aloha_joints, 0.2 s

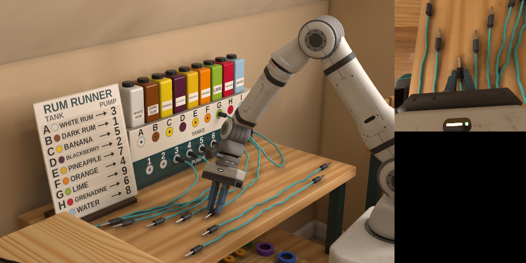R joints -9 30 117 49 40 -123, 516 182 19, -2 49 -87, 100 2 -1, 16. Torso joints 389. Base. Camera -349 1429 799, 56 -76 -34, -80 -59 -1
[-0.155, 0.531, 2.043, 0.863, 0.703, -2.143, 0.15, 0.389, 0.000, 0.000, 0.000]

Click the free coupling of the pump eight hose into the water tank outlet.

[-0.155, 0.531, 2.043, 0.863, 0.703, -2.143, 0.00, 0.389, 0.000, 0.000, 0.000]
